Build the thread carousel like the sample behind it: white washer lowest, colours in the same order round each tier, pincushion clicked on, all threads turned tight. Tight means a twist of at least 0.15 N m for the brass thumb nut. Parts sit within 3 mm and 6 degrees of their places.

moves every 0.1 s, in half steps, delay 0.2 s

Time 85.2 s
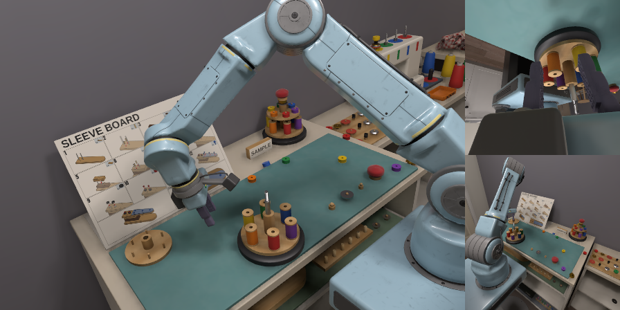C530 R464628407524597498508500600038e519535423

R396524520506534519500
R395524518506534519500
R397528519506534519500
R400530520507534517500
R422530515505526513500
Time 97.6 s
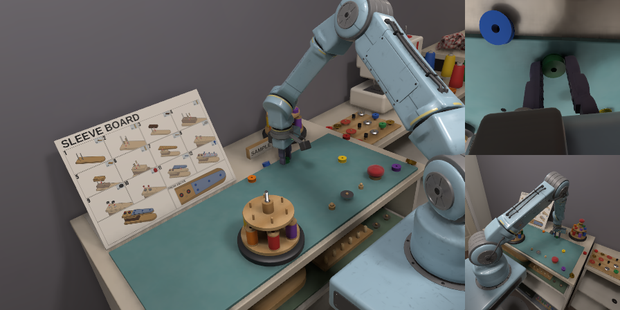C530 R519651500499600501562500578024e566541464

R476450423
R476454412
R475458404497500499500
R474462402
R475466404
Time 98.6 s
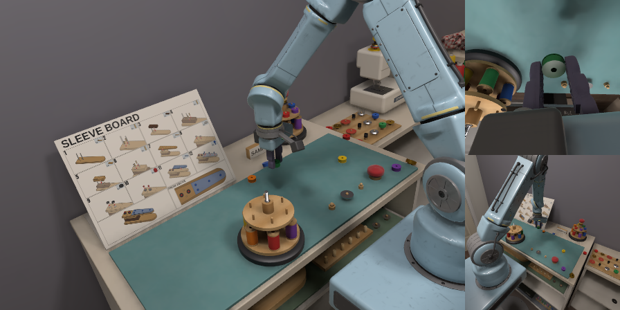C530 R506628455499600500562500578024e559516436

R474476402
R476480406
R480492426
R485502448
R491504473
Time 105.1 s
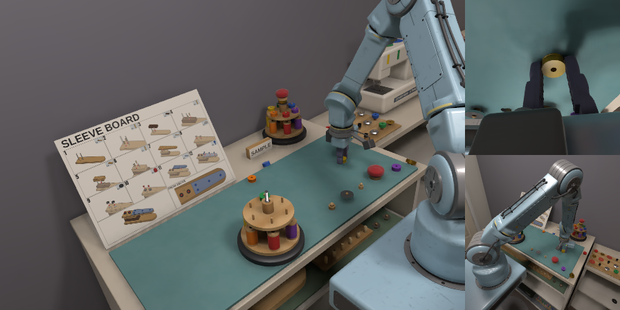C530 R562653494500600501562499579024e590533461

hold
R500482500
R494462496
R470452480500496500500
R444454465498492501500
R427458450497490499500
R421462442500490500500
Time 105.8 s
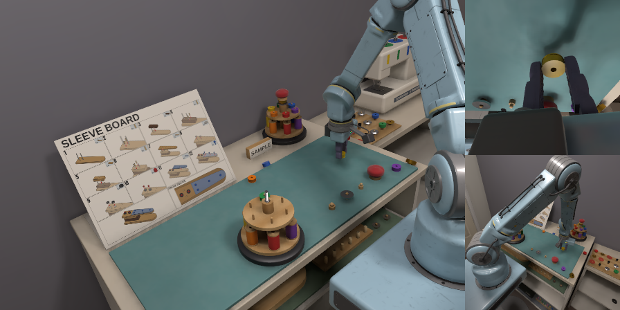C530 R557646491500600501560499580024e588526455

R419468436500488500500
R421470436500488500500
R422470433500488500500e460480467
R425472430500488500500
R426472427498488501500
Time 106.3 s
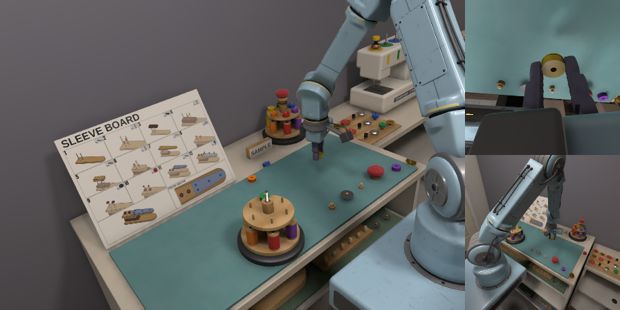C530 R536636474500600501552499586024e575519446

R425472425498490501500
R430476425500490500500
R433476422500488500500
R432476420500488500500
R434476419500488500500
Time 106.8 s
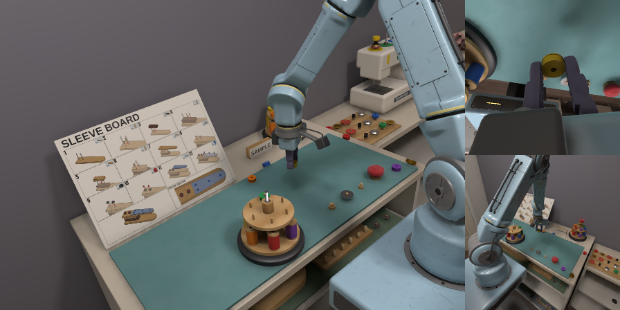C530 R516629454500600501543500591024e564514436

R437478418498488501500
R440480414498490501500e468496475
R445484415500490500500
R447488416500488500500
R458496431
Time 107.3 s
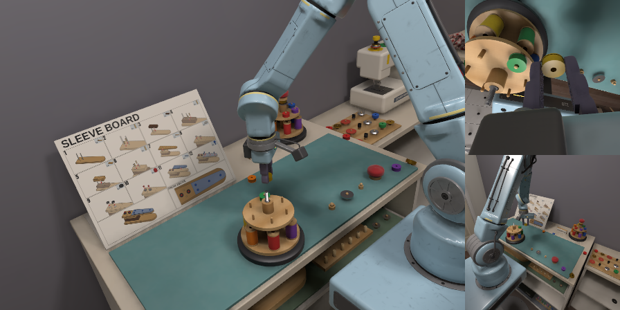C530 R499623431500600500533500594024e554512427

R472504449498496501500
R487506475
R497502493500498500500
hold
hold
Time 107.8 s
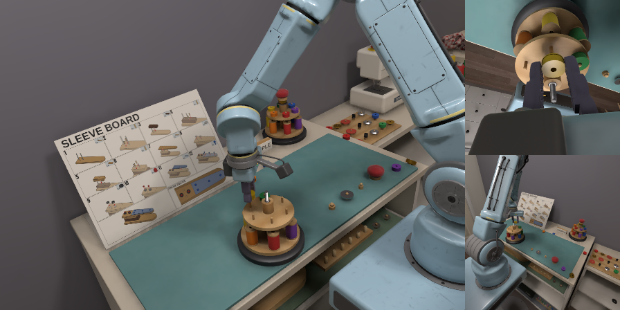C530 R491622417499600500528501596024e548513423

R500510500
R498518501
R498522501
R501520502
R501520502
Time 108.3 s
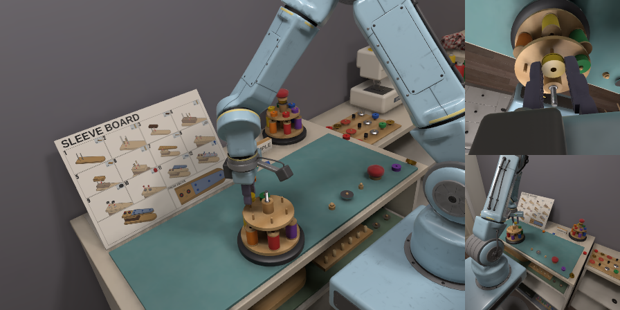C530 R490625417500600500527500596024e546514424

R500522500
R499516498
hold
hold
hold
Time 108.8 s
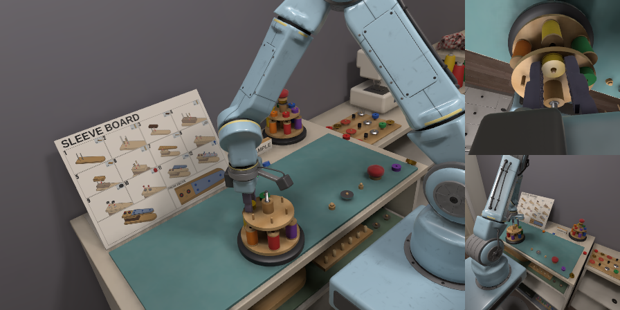C530 R490630417500600500527500596024e543516424

hold
R500500500500500500510
R500500500500500500508
hold
hold
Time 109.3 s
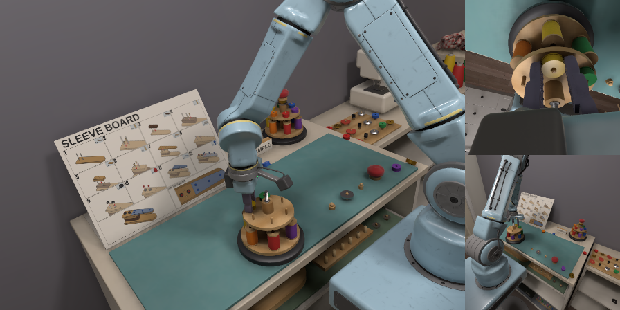C530 R490630417500600500527500596029e543516424

R500490500
R499476498
R498458496
R499442498
R502448521498504496506
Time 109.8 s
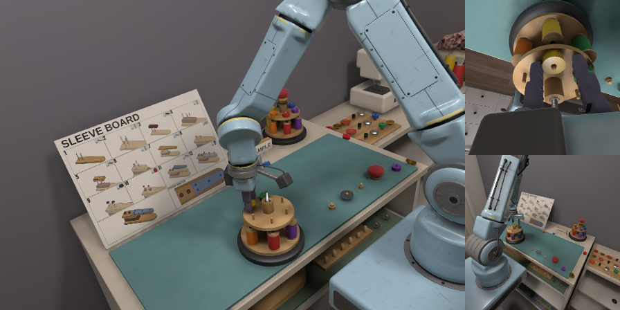C530 R490626417500600500527500596032e546514423

R505476559497512493500
R506506586495516489500e505524548
R508522596496520486500e494536559
R511530598496522484500
R510532596494522485500
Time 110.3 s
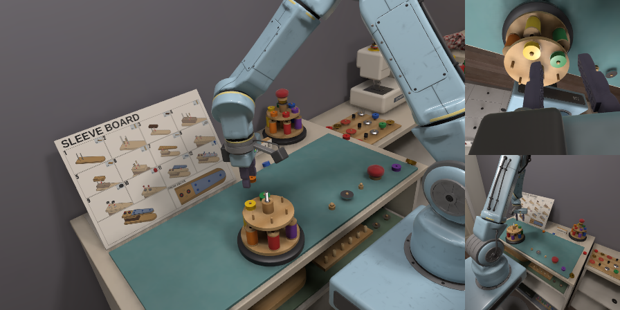C530 R492620433507600497538500592038e550516430

R510534596493522488500
R510534596493520488500
R510534596494520485500
R508534592492522486500
R508536592493522488500
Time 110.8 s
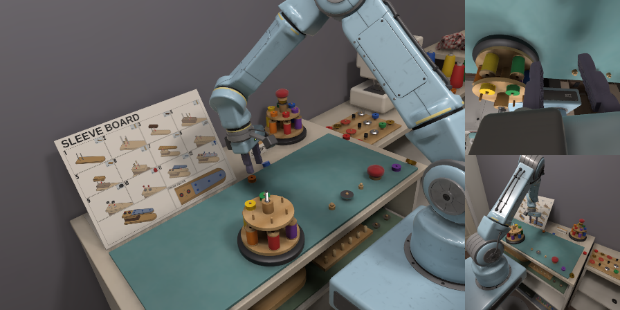C530 R494628457517598489554500584038e547529445

R510536596491522489500
R509536594491522489500
R510536591491522489500
R510538591491520489500
R511540589489520489500
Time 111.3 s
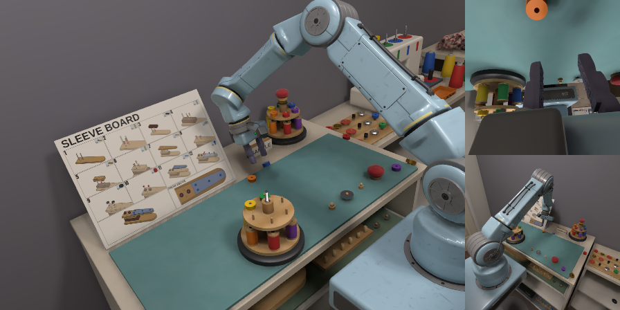C530 R497637482525594476570500571038e542548459

R511538572491518493500
R508534551496512495500
R506524530498506496500
R503512512
hold
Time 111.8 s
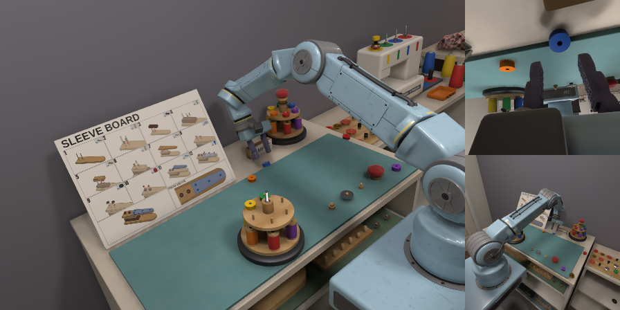C530 R500647501527590465580499560038e538568466

hold
hold
R503514492502500504500
R509528485
R512530488503498503500e517496510
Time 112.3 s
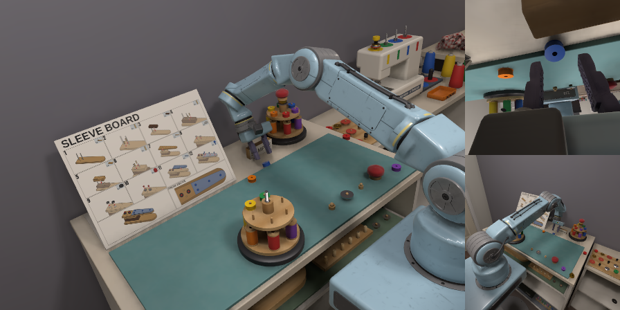C530 R500648501527589465580499560038e539568467

R510524494503498501500
R507512497
hold
hold
R500500500500500500462
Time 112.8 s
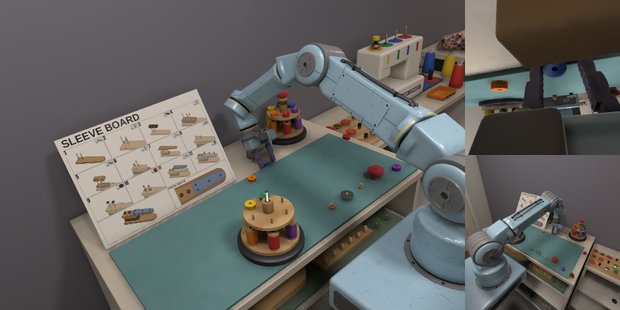C530 R502654499526590466580499560038e542568468

hold
hold
hold
hold
hold
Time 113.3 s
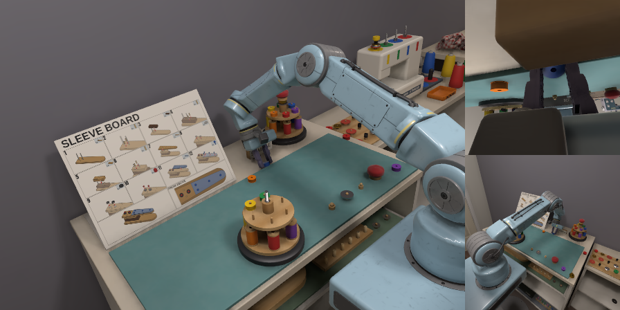C530 R502654499526590466580499560023e542568468

hold
hold
R499480498
R501460493
R504448468504492505500
R507450439508484508500
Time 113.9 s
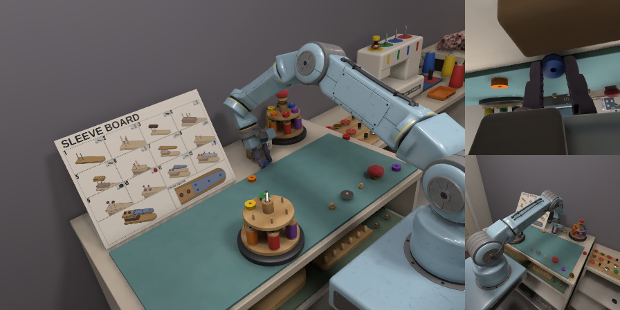C530 R502650499526591466580499560023e542565467

R508448416511478511500
R509454407512478512500
R510458405512476512500
R509462403512476512500
R508464399510476513500e529422445
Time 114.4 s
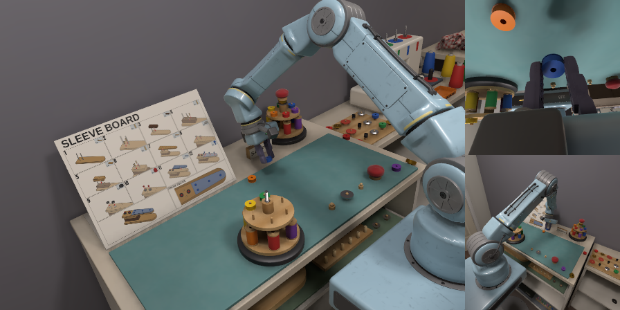C530 R504637477522596480567500574023e550538456

R509464398508476514500e529430445
R509466398508476514500e526434439
R509466397509476516500
R509468397507476517500
R509470397507476517500
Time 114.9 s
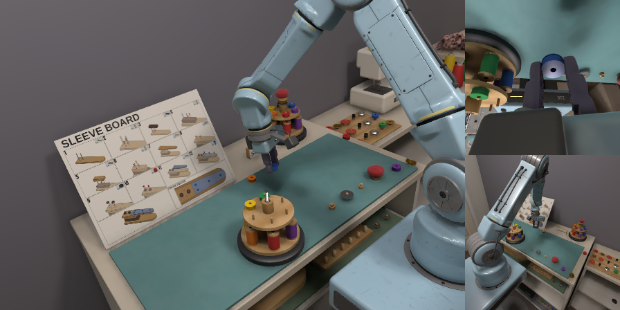C530 R507628450511599494549500587023e556519439

R507474397506476515500
R506478402504476516500
R506490422503482512500
R506500441501490508500
R501504471
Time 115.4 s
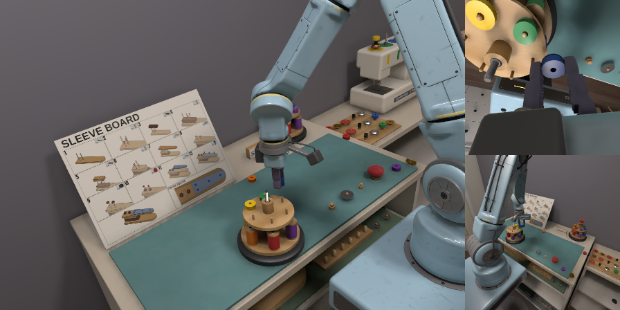C530 R509622423498600500529500596023e561507421

R501502491498498501500
hold
hold
R501510502502500499500
R499518503504500498500
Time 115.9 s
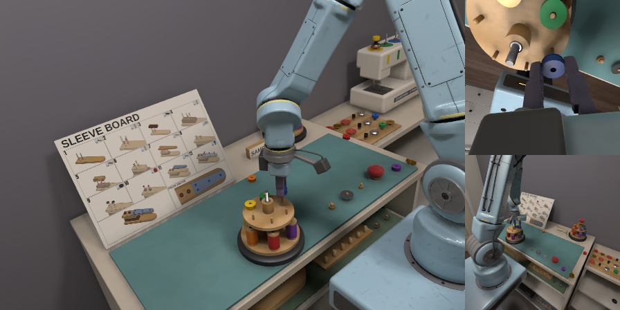C530 R509622419496600500527501596023e561507419

R498520501
R500518500
R502522499
R500522500
R500514500
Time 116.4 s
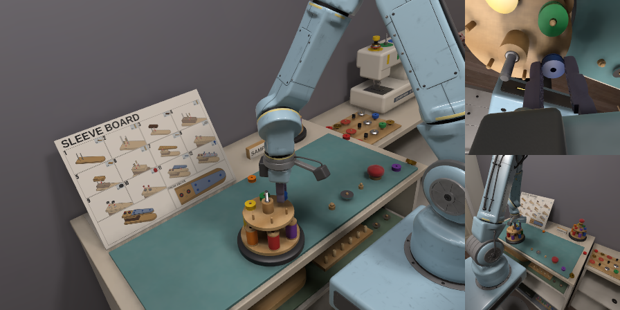C530 R509628420497600501527500596023e556509421

hold
hold
hold
R500500500500500500510
R500500500500500500509
hold
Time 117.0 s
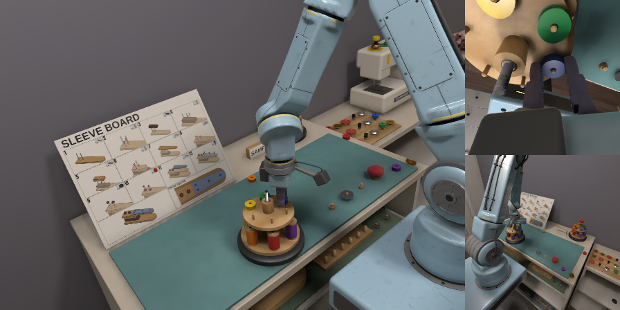C530 R509630420497600501527500596024e554510421

hold
R500492500
R499476498
R498456496
R501440497
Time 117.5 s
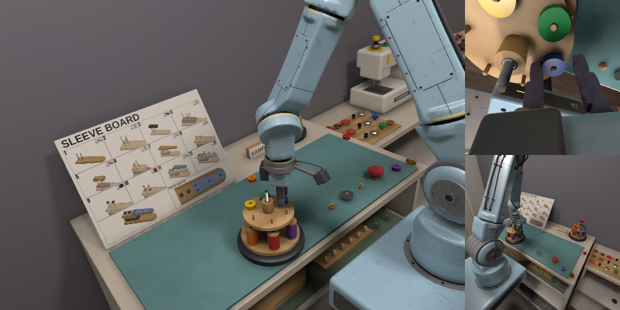C530 R509627419497600501527500596032e556508420

R495450519500506500505
R483480553500514500500e512506523
R472510579499522498500
R470530589499526498500
R470538589500528500500
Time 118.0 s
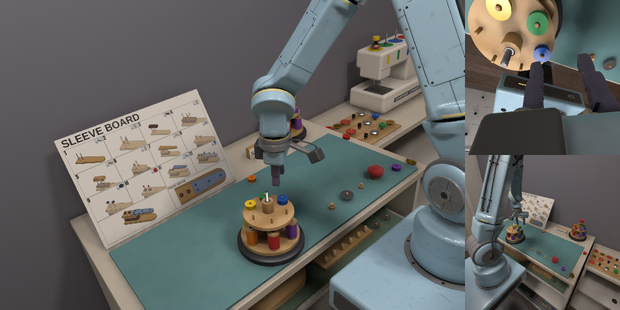C530 R506619429497600501536500593037e562507422

R470542589500530500500
R471542590499530498500
R472544588501528497500
R470544589502528499500
R469544587500528500500
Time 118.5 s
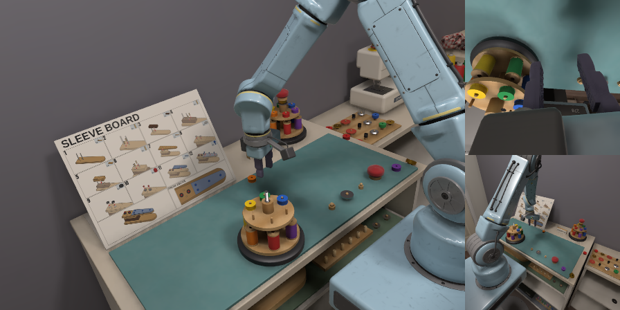C530 R498630453499600501560500580037e553520438

R471546586500530500500e475560554
R472548583500530500500
R477544570500524500500
R483540548500514500500
R490528528502508499500
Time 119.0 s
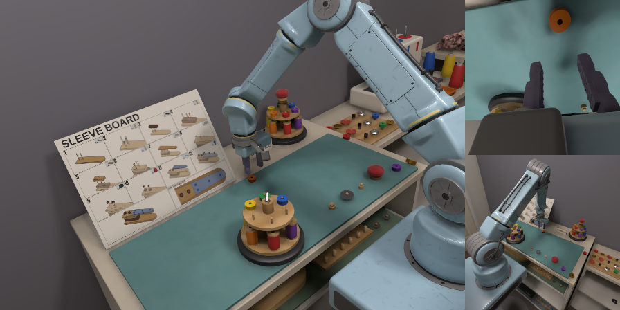C530 R491642475500600500578500562037e545535451

R496512510
hold
hold
R502518499499500503500
R502534499
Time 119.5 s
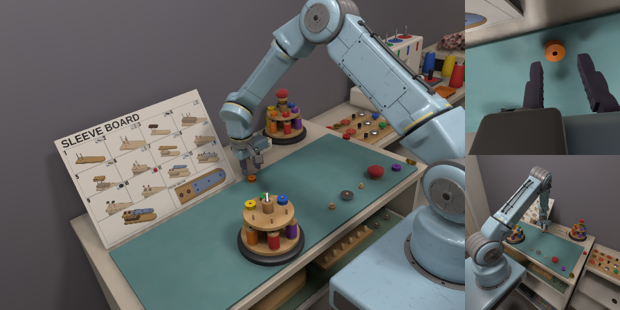C530 R489646479500600501580499560037e543539453

R503536501
R503526501
R503514501
hold
hold
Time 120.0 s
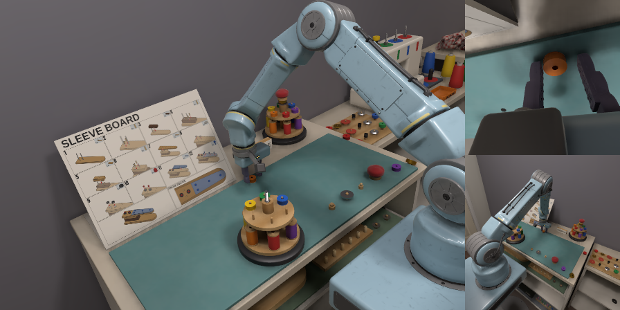C530 R490653479499600501580500559037e542543455

R500500500500500500463
hold
hold
hold
hold
hold
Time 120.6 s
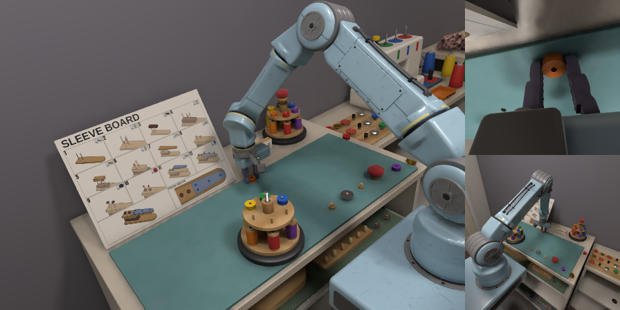C530 R490653479499600501580500560024e542543455

hold
hold
R500482500
R498462494
R490446476500506500500
R482444451500514500500
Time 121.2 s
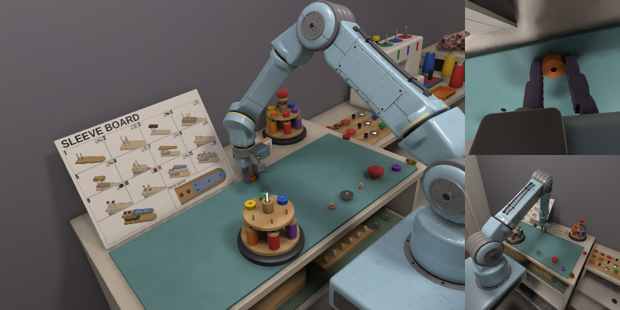C530 R490649479499600501580500559024e543541454

R478444431500520500500
R479444420500524500500
R483446412500524500500
R485450409500524500500e499454442
R490454409498524501500
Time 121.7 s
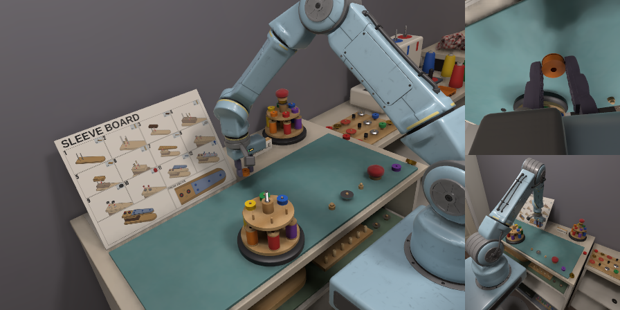C530 R485636463499600501589500546024e541527439

R496456408497524499500
R501456404499524498500
R505458403500526500500
R510464405500524500500
R514470403500524500500
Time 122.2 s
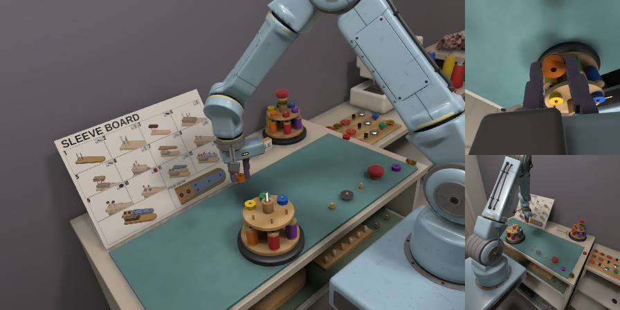C530 R483623437499600501597501524024e543515422

R521482405500524500500
R524496412499522498500
R521516437497516499500
R512530467498510501500
R505522487
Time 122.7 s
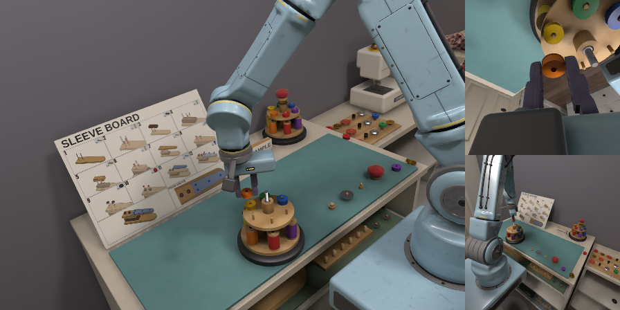C530 R488618412499600501600501502024e545509407

R502508495
hold
hold
R498510501
R498518501
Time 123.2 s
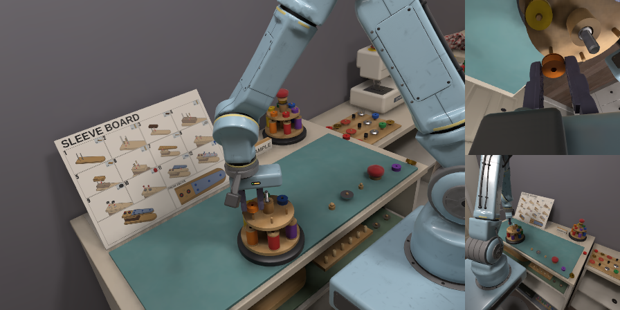C530 R490622409499600500600501499024e543509407

R498520501
R500518500
R500522500
R500524500
R500514500
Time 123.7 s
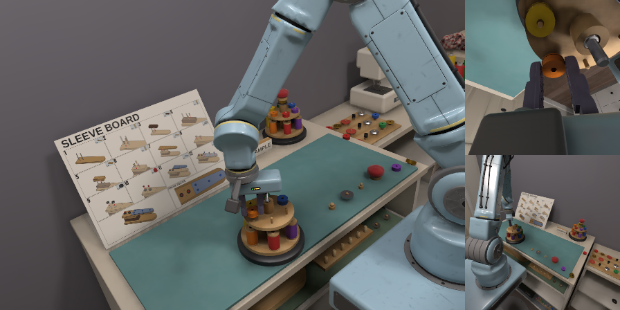C530 R489627409499600500600501499024e539512408

R500504500
hold
hold
R500500500502500499510
R500500500500500500508
R500500500500500500500
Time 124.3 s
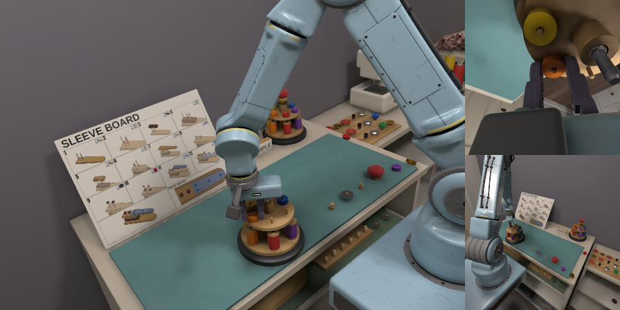C530 R489629409499600501600501499025e538513408

hold
R500490500
R497472499e519490503
R496452500
R498436501
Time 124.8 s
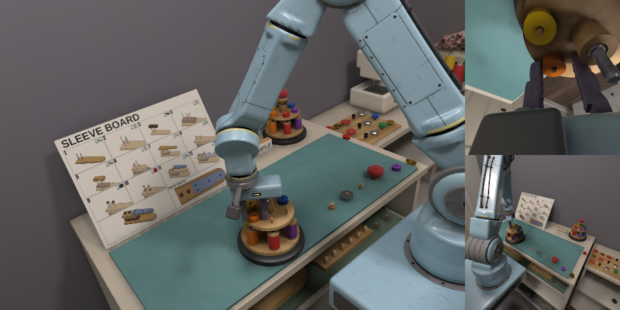C530 R489628409499600501600501499032e540511408

R512426508500496500506
R537426521500488500500
R561444537500482500500
R579472549500480500500
R589496556499478498500
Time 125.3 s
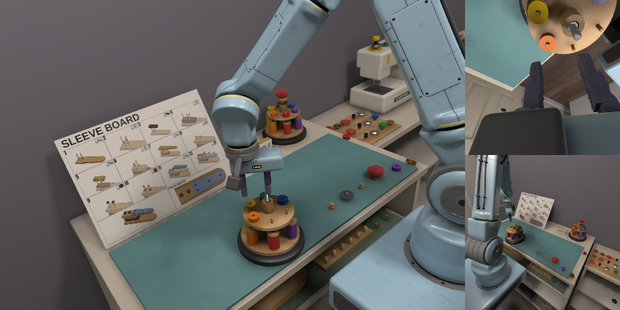C530 R494610413499600501600501505038e557503404

R593510556499478498500
R590520555500478500500
R590524555500478500500
R590528555500478500500
R590530553500480500500
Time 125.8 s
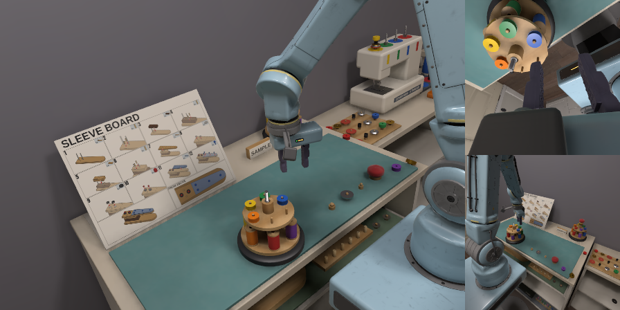C530 R518611428499600501597501525038e570500404

R590532555500480500500
R588534554499478498500
R588536554501478497500
R587536552502478499500
R589536552500478500500
